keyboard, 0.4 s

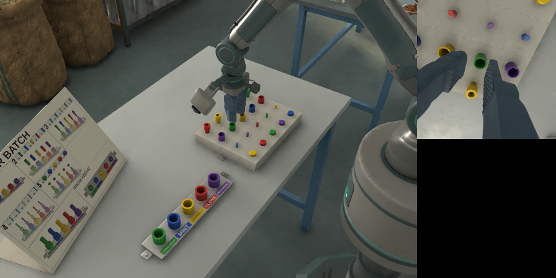R 49 829 982, 1 100 0, -61 1 -79, 28. Base. Camera 929, -2 68 73, 100 4 0

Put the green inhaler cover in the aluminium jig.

> a7 f14 s1
